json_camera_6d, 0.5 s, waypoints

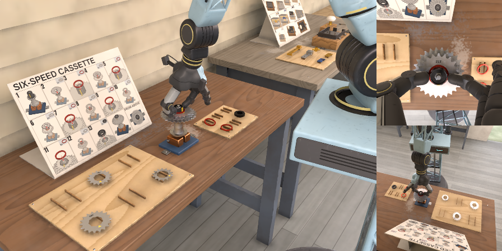R -30 -51 1234, -22 74 64, 64 -38 66, 35, tips 0 -32 157, 30 113 166, 0 27 159, -30 113 166. Camera 693, 0 -87 -50
{"arm": {"position": [-0.030, -0.051, 1.234], "rotation": [-0.735, -0.554, 0.391, 0.643, -0.384, 0.663], "gripper": 0.035, "thumb": [0.000, -0.032, 0.157], "index": [0.030, 0.113, 0.166], "middle": [0.000, 0.027, 0.159], "ring": [-0.030, 0.113, 0.166]}}

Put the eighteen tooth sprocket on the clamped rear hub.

{"arm": {"position": [-0.029, -0.074, 1.220], "rotation": [-0.735, -0.552, 0.394, 0.643, -0.384, 0.663], "gripper": 0.048, "thumb": [0.000, -0.037, 0.158], "index": [0.030, 0.122, 0.159], "middle": [0.000, 0.034, 0.160], "ring": [-0.030, 0.122, 0.159]}}
